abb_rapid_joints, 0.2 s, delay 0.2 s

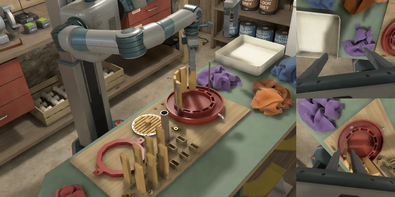R joints 101 13 -92 92 -80 90 49, 590 22 193, 0 0 -100, 50 -86 0, 34. L joints 109 45 -97 83 102 -97 38, 666 341 257, 0 0 -100, 0 -100 0, 128. Torso joints 654. Base. Camera 1143 -1193 967, -46 68 -58, 86 51 -9
T_ROB_R: MoveAbsJ [100.7,13.0,-91.8,92.0,-80.0,90.1,48.6], vmax, fine, tool0;
T_ROB_R: g_MoveTo 34.1;
T_ROB_L: MoveAbsJ [108.6,45.2,-97.3,83.5,102.2,-97.3,38.3], vmax, fine, tool0;
T_ROB_L: g_MoveTo 128.0;
Set_torso [654.0];
Set_base [0.0,0.0,0.0];

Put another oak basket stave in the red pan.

T_ROB_R: MoveAbsJ [104.1,21.6,-89.9,94.3,-76.9,94.1,47.2], vmax, fine, tool0;
T_ROB_L: MoveAbsJ [108.6,45.1,-97.3,83.5,102.2,-97.3,38.3], vmax, fine, tool0;
